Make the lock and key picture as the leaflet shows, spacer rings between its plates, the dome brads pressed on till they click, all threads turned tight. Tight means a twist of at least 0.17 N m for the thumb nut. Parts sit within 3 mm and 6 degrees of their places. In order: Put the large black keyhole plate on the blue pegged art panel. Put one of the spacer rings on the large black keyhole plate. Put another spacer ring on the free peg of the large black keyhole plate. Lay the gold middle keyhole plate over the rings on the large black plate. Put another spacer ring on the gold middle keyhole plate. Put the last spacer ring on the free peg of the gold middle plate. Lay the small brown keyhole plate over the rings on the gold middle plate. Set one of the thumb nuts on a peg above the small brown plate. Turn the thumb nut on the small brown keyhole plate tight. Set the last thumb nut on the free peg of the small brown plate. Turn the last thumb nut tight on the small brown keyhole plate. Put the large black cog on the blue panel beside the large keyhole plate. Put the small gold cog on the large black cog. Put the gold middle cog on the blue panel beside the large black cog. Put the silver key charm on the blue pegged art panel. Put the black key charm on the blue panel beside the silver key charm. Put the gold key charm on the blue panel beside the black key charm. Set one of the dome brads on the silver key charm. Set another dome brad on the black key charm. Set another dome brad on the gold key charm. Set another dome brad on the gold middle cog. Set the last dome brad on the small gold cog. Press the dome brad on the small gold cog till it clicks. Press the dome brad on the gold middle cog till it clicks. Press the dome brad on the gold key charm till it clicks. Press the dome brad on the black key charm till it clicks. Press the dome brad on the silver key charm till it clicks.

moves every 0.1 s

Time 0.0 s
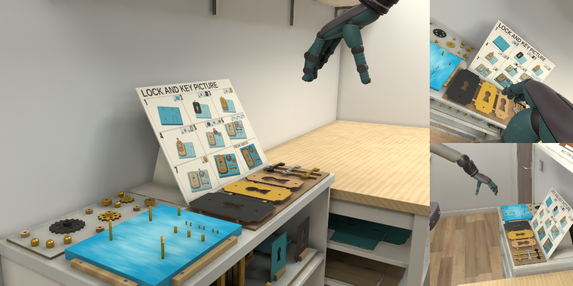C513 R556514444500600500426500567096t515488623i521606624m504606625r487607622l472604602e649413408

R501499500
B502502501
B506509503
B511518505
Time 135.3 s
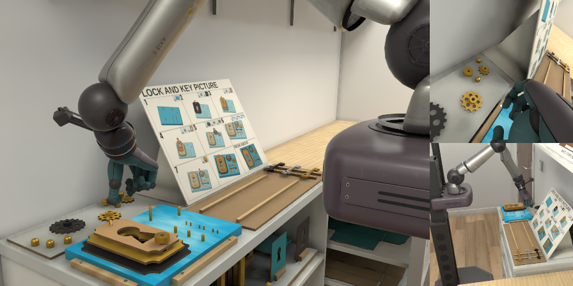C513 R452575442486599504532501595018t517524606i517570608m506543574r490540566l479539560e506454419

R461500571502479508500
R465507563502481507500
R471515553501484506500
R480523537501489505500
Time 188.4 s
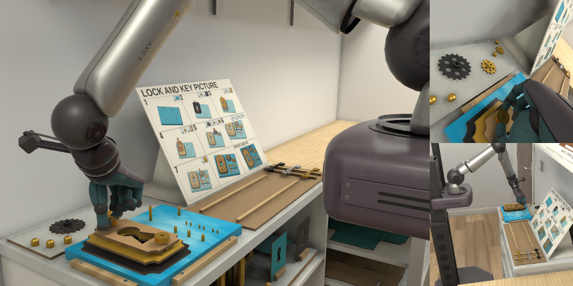C513 R453578416500600500523500597008t515530606i518562608m506545563r490543556l478541551e499456411

hold
R502499500
hold
hold
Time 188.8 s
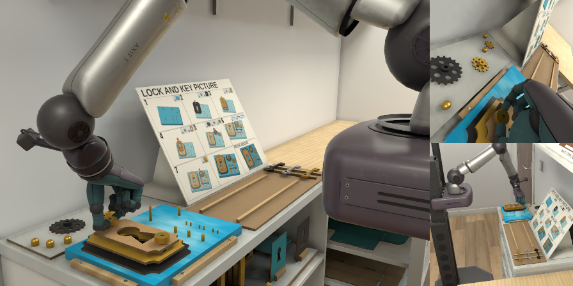C513 R453578416500600500535500594008t515530606i518562608m506545563r490543556l478541551e498459411

hold
R502499500500522500500
R502499499500540500500t506511494i502488494
R502499499500540500500
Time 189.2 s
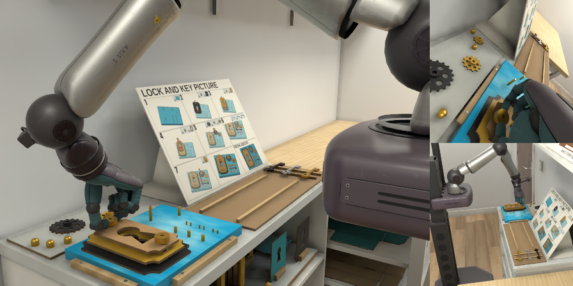C513 R453578416500600500556500583008t515530606i518562608m506545563r490543556l478541551e497461411

hold
R502499500500512500500
hold
hold
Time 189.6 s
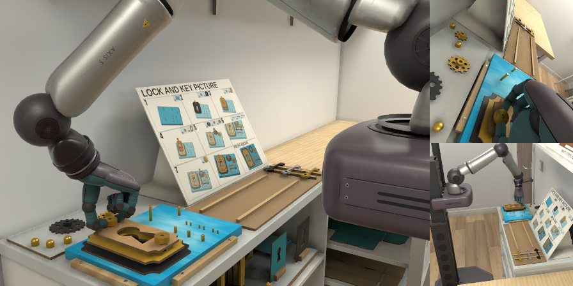C513 R453578416500600500568500574008t515530606i518562608m506545563r490543556l478541551e496464412

hold
R501499500500522500500
R500499500500540500500
R499499502500540500500
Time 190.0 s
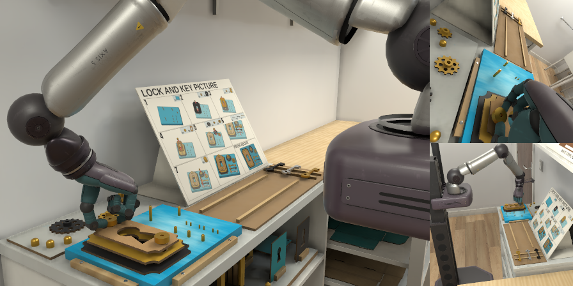C513 R454578415500600501579500562007t516531606i518561607m506545563r490543556l478541551e495466412

hold
hold
R499498503499505501500
hold
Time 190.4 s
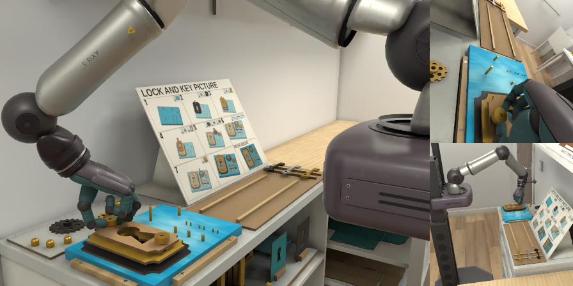C513 R453578415500600500590500543006t514532606i518561607m506545563r490543556l478541551e494469414

hold
R499498504500502500500t506507497i501492496
Rt502502499i500497499
R500498504500501500500t500499500i500501500
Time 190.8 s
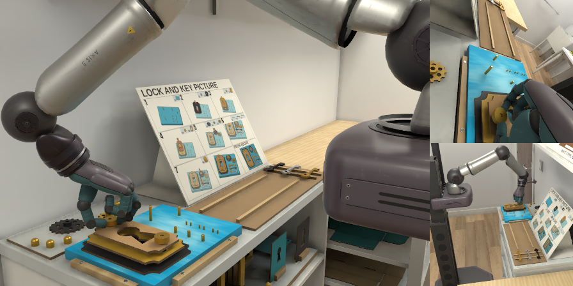C513 R453578415500600500591500542007t513532606i518563608m506545563r490543556l478541551e494469414

R500498504500499501500t501496500i500502500
R501495503500498501500t501494500i499504499
R501492502t503492500i499507499m500499505r500500503l500500503
R501490501t504493500i499506500m500498507r500499504l500499503
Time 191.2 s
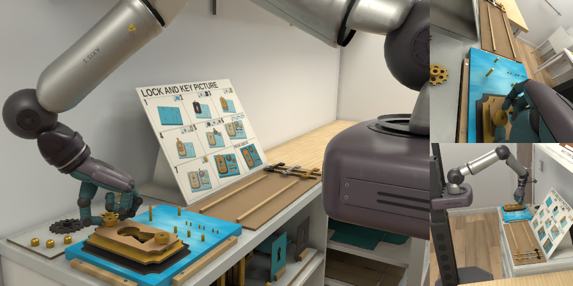C513 R453577416500600500590500543017t514524606i517569607m506544566r490542558l478541553e495468414

R501489500t503497500m500498507r500498507l501498506
R501491500t502501500m500500506r500499504
Rm500501504r499500504l500500503
Ri500499500m500501503r500500502l500500502
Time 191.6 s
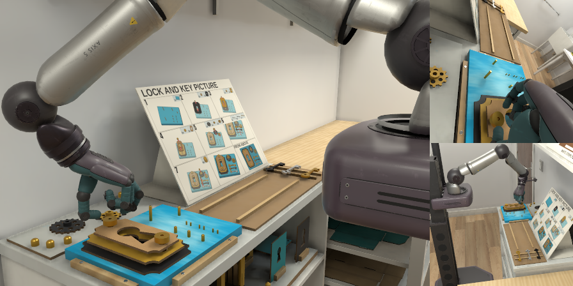C513 R453575416500600500590500544019t517523606i517571608m506543573r490541563l478540558e495467414

Rr500500502
Rr500500502
Rl501500501
R501499500500499500500t500504500i500496500r500499501
R498496502500497500500t500503499i500497499
R494495506501492500500t500504500i500497500
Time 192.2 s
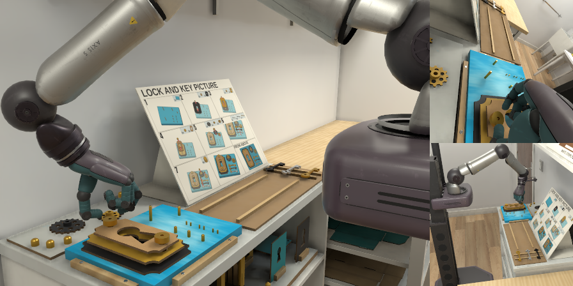C513 R452574416500600500589500545014t517527606i517567607m506544574r490540566l479539559e495466414

R483498514502482502500t500503499i500497499m500500499r500500499
R473504523504471503500t500501501i500499501m500500501r500500501
R462510531504460504500t500502499i500496499m500500499r500500499
R455514537505452505500t500499500i500500501m500500501r500500501e494506494
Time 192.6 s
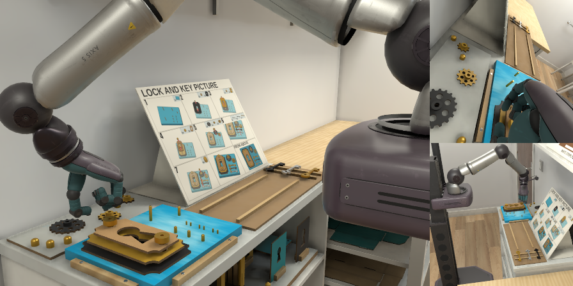C513 R443576423497600503571501570010t517529606i518564607m506543574r490540566l479539559e494467413

R452517540505448506500
R453517540504448507500
R461517533503456506500
R471515524502467505500
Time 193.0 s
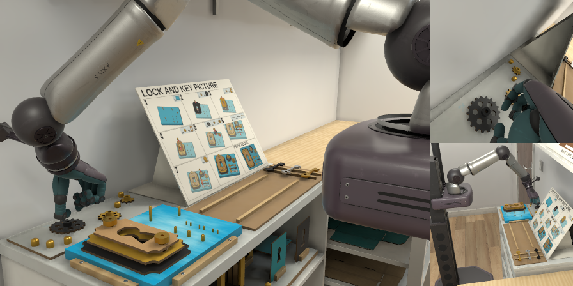C513 R430580434490599503532501595011t517528606i518565608m506543574r490540567l479539560e494469413

R484511514501480504500
R493506507
hold
hold
